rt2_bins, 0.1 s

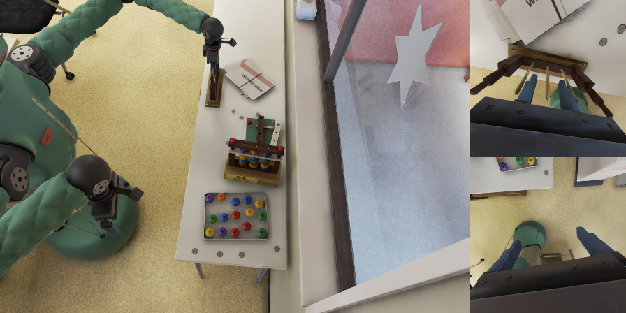R 470 -402 385, 0 0 -100, 0 -100 0, 110. L 772 347 131, 0 0 -100, -17 -99 0, 41. Base. Camera 731 -736 1221, 7 49 -87, 99 -10 3

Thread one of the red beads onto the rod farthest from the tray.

0 128 128 128 128 128 128 0 128 128 142 128 128 128 159 128 128 128
